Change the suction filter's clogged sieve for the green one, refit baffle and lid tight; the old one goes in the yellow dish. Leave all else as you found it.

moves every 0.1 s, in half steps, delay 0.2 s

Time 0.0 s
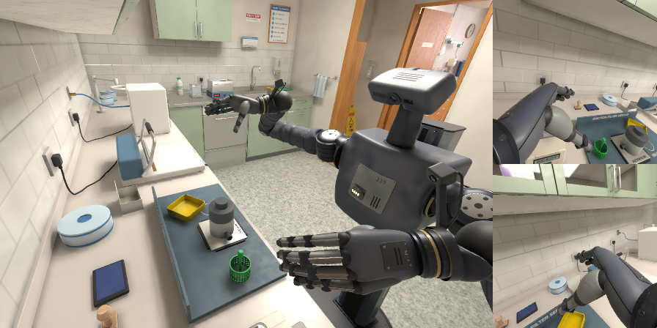C527 R485549426440551438420457542096t515488623i521606624m504606625r487607622l472604602e531582512 L532567316440556557580532551096t515512623i521394624m504394625r487393622l472396602e629608274

hold
R500496500 L500496500
R500484500e500484500 L500484500e500484500
R500470500e502468502 L500470500e502470500
R502458500e500460500 L502458500e500458500
R502450500e492460492 L502450500e494454498
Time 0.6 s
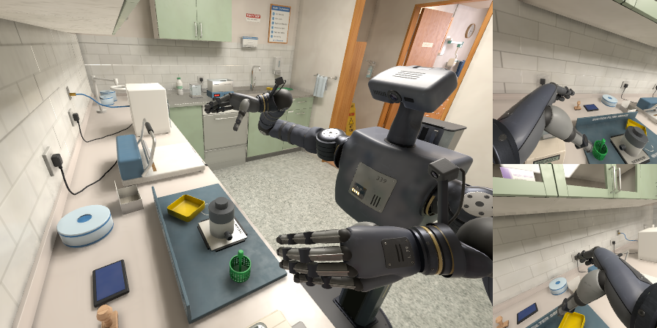C527 R485546426440551438420457542096t515488623i521606624m504606625r487607622l472604602e531578512 L532563316440556557580532551096t515512623i521394624m504394625r487393622l472396602e629605274

R500452500e494462494 L500452500e494456498
R498460500e498462498 L498460500e498462500
R500464500e502462500 L500462500e502462500
R502462500e502460502 L502462500e502462500
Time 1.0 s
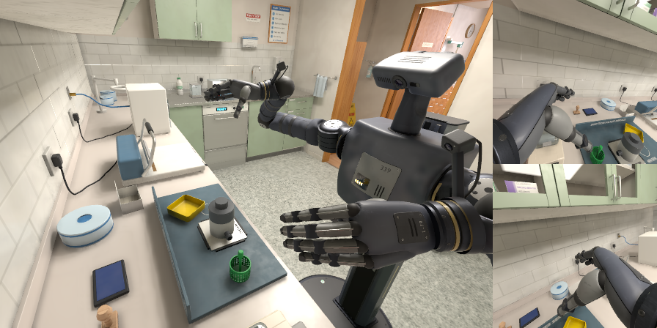C527 R485536426440551438420457542096t515488623i521606624m504606625r487607622l472604602e530570511 L532553316440556557580532551096t515512623i521394624m504394625r487393622l472396602e628595274

R502462500e502462502 L502462500e500464500
R500464500e500464500 L500464500e500464500
R498464500e500464500 L498464500e500464500
R498464500e502464502 L500464500e502464500
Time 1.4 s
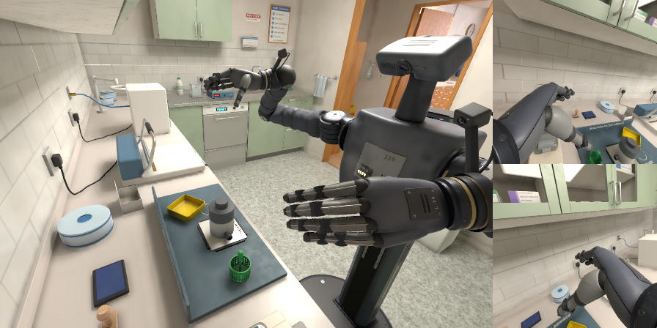C527 R485527426440551438420457542096t515488623i521606624m504606625r487607622l472604602e530561511 L532545316440556557580532551096t515512623i521394624m504394625r487393622l472396602e628587274

R500464500e502462502 L500466500e502464500
R502472500e506466506 L502472500e506470502
R502486500e508476508 L502486500e508482502
hold
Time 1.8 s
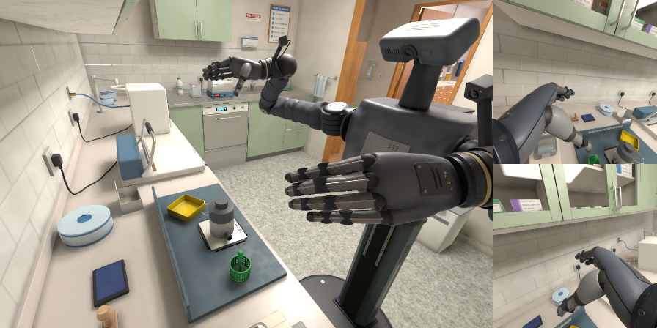C527 R485519426440551438420457542096t515488623i521606624m504606625r487607622l472604602e530553511 L532537316440556557580532551096t515512623i521394624m504394625r487393622l472396602e628579274

hold
L498498500
hold
hold
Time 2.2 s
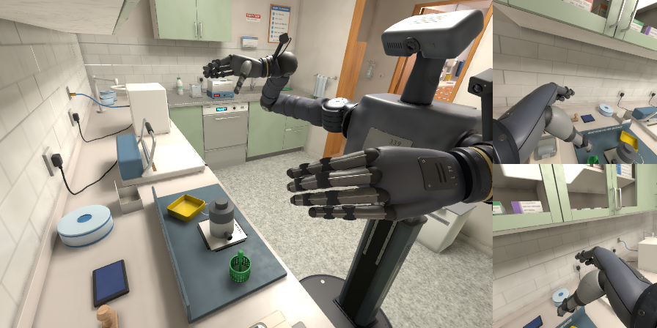C527 R485520426440551438420457542096t515488623i521606624m504606625r487607622l472604602e531552512 L532537316440556557580532551096t515512623i521394624m504394625r487393622l472396602e629578274

B500500494
B500500481
R500498502 B500500465
R498500506 L496500504 B500500451
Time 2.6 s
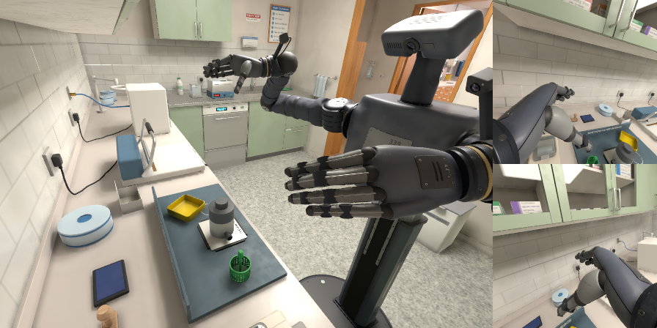C527 R486520429439551439421457544096t515488623i521606624m504606625r487607622l472604602e533552514 L530537318442556559581532549096t515512623i521394624m504394625r487393622l472396602e626578274

B500500440
R500500506 B500500434
L502498502 B500500433
B500500436
